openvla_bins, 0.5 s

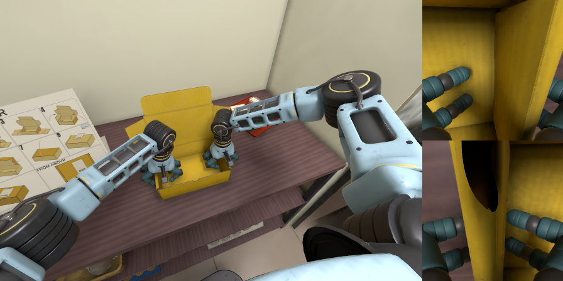R 40 94 704, 1 67 74, -95 23 -19, 16, tips 19 -11 106, 19 21 110, -19 22 110, -19 -11 106. L -180 140 647, -17 70 69, -94 10 -33, 46, tips 19 31 115, 19 -31 115, -19 -31 115, -19 31 115. Base. Camera 576, 0 -68 -73

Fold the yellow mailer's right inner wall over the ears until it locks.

128 128 128 128 128 128 31 128 129 128 128 127 128 128 126 128 128 129 128 128 128 128 128 128 128 131 128 128 128 128 128 128 128 128 128 128 128 128 128 128 128
